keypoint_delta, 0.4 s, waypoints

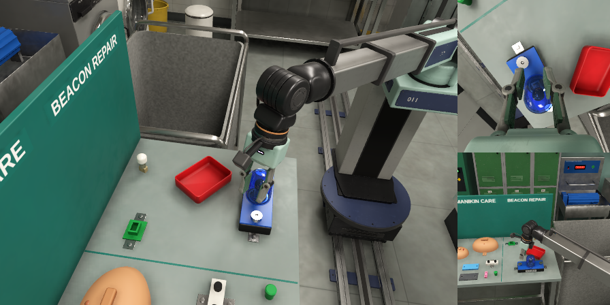R 83 545 480, -13 98 -16, -83 -2 55, 30. Camera 651, 4 68 74, 100 -6 0

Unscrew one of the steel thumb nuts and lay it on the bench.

R498539461529505538531507540
